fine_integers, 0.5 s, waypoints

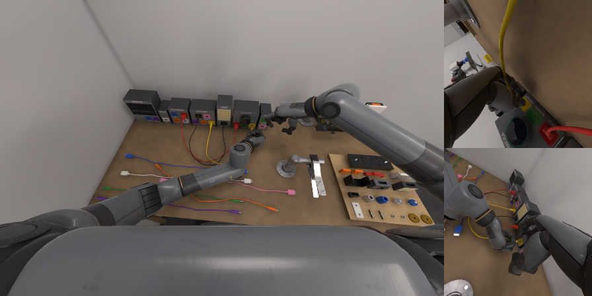R 497 -221 980, 1 7 -100, 58 81 6, 19, tips 17 21 108, 26 71 109, 6 43 74, -13 40 67. L 573 -148 856, 97 6 -24, 1 96 29, 0, tips 19 -40 124, 24 -56 123, 6 -51 120, -12 -33 68. Base. Head 0 58. Camera 119 0 1439, 53 0 -85, 0 -100 0
49710,-22122,97978,-9556,-29783,-1028,1916,1748,2145,10798,2614,7078,10912,560,4344,7442,-1309,4008,6668,57282,-14849,85646,2223,18059,2581,0,1949,-3976,12415,2439,-5648,12298,560,-5058,11970,-1244,-3318,6788,0,0,0,-14,10136

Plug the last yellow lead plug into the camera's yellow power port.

49692,-22110,97996,-9557,-29786,-1028,1960,1806,2065,10798,2639,7082,10909,560,4363,7415,-1311,4008,6679,56255,-14775,85701,2221,18052,2584,38,2117,-5514,11878,2346,-4245,11667,560,-5302,12143,-1265,-3343,6714,-2,0,-2,-10,10135
